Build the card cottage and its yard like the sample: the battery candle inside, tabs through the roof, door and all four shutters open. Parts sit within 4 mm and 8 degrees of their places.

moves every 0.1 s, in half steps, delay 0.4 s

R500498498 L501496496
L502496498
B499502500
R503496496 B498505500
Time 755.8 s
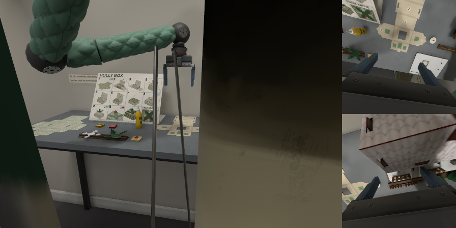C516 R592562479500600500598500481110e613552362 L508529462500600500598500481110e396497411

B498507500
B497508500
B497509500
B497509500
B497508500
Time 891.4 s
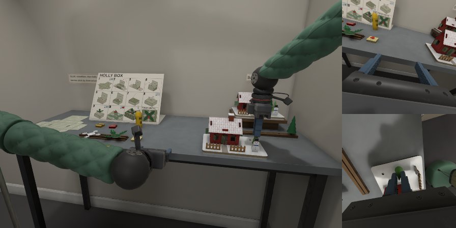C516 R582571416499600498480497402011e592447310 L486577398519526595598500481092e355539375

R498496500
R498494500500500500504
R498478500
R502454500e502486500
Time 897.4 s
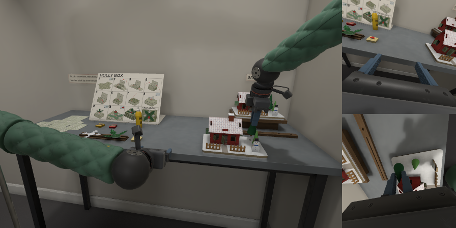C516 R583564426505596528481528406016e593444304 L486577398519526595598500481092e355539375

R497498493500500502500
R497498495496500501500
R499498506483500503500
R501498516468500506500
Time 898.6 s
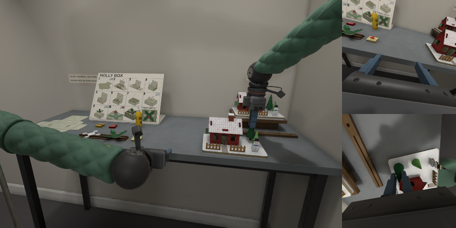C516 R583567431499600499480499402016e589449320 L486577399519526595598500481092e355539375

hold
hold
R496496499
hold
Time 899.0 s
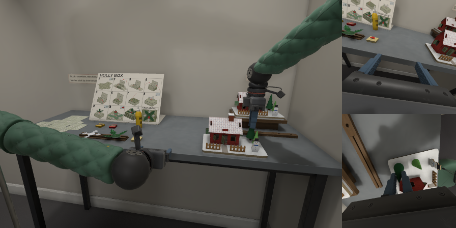C516 R583568430499600499480499402016e589449320 L486577398519526595598500481092e355539375

R496496497500500500517
hold
hold
R498496500
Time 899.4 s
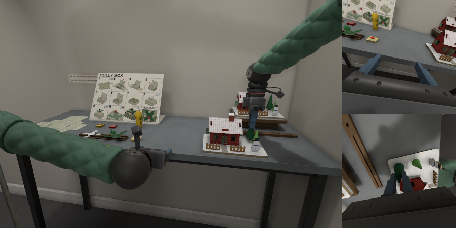C516 R583568431500600499480499402016e589449320 L486577398519526595598500481092e355539375

R498490500e496500511
R498474498e500490510
R497454495
R494434489
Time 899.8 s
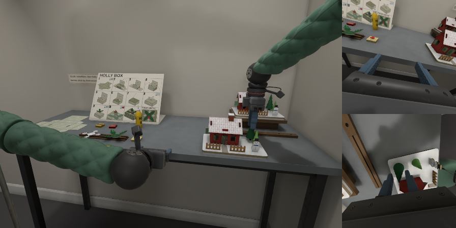C516 R583568430499600499480499402033e589449320 L486577398519526595598500481092e355539375

R496422481
R493418474
R493426474
R494442480
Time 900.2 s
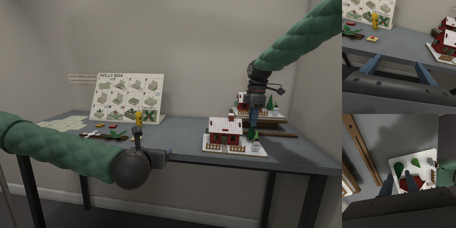C516 R583562430499600499480499402033e591445317 L486577398519526595598500481092e355539375

R495462487
R495482493
hold
hold
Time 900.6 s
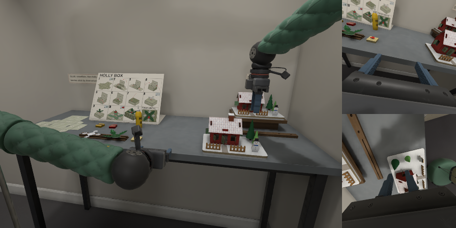C516 R582548426500600499480499402033e593440311 L486577398519526595598500481092e355539375

hold
hold
hold
hold
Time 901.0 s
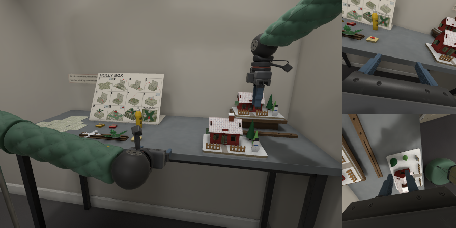C516 R582543424499600499480499402033e594439308 L486577398519526595598500481092e355539375

R499496496
hold
R496496497
hold
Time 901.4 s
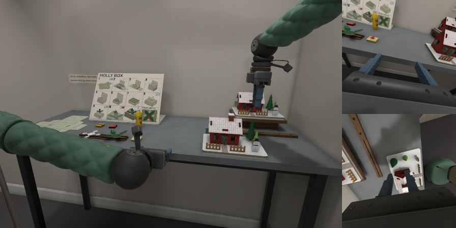C516 R582543424499600499480499402033e594439308 L486577398519526595598500481092e355539375

hold
hold
hold
hold
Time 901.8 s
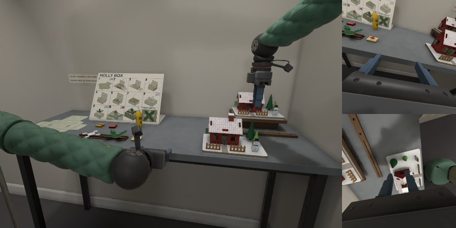C516 R582543424499600499480499402033e594439308 L486577398519526595598500481092e355539375

hold
hold
hold
hold
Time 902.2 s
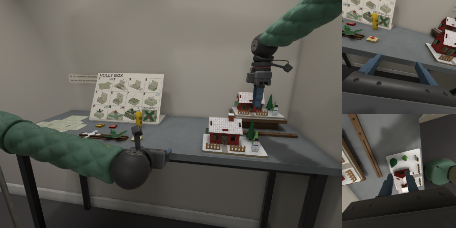C516 R582543424499600499480499402033e594439308 L486577398519526595598500481092e355539375

hold
hold
hold
hold
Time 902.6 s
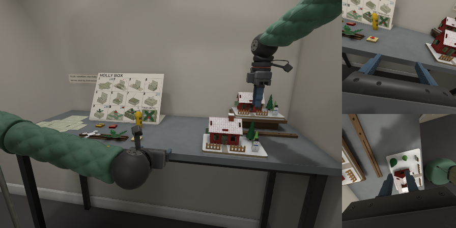C516 R582543424499600499480499402033e594439308 L486577398519526595598500481092e355539375

hold
hold
hold
hold
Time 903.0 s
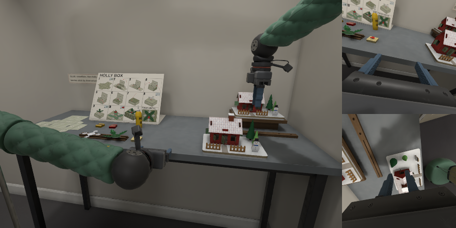C516 R582543424499600499480499402033e594439308 L486577398519526595598500481092e355539375

hold
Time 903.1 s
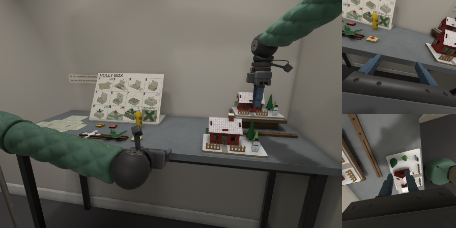C516 R582543424499600499480499402033e594439308 L486577398519526595598500481092e355539375

hold
hold
hold
hold
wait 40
done
